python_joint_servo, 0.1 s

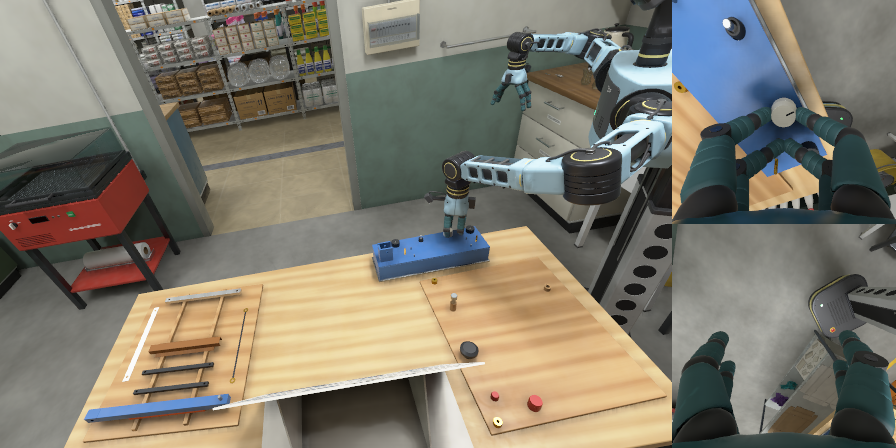R joints 112 87 -98 125 -81 101 69, 362 -341 239, 0 0 -100, -87 50 0, 112, tips 19 -66 131, 19 66 131, -19 66 131, -19 -66 131. L joints 93 68 -107 102 -92 76 -53, 457 334 86, -1 0 -100, 3 -100 0, 20, tips 19 18 130, 19 -19 130, -19 -5 126, -19 6 126. Torso joints 718. Base. Camera 361 1186 770, 41 -69 -60, -90 -41 -14
right.servo_j([1.960, 1.513, -1.715, 2.187, -1.407, 1.758, 1.211])
right.gripper.move(0.112)
right.move_thumb(0.019, -0.066, 0.131)
right.move_index(0.019, 0.066, 0.131)
right.move_middle(-0.019, 0.066, 0.131)
right.move_ring(-0.019, -0.066, 0.131)
left.servo_j([1.619, 1.179, -1.872, 1.786, -1.604, 1.323, -0.930])
left.gripper.move(0.020)
left.move_thumb(0.019, 0.018, 0.130)
left.move_index(0.019, -0.019, 0.130)
left.move_middle(-0.019, -0.005, 0.126)
left.move_ring(-0.019, 0.006, 0.126)
torso.move(0.718)
base.move(0.000, 0.000, 0.000)

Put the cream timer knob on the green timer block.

left.servo_j([1.618, 1.178, -1.872, 1.784, -1.603, 1.322, -0.931])
left.gripper.move(0.019)
left.move_index(0.019, -0.020, 0.130)
left.move_ring(-0.019, 0.007, 0.125)
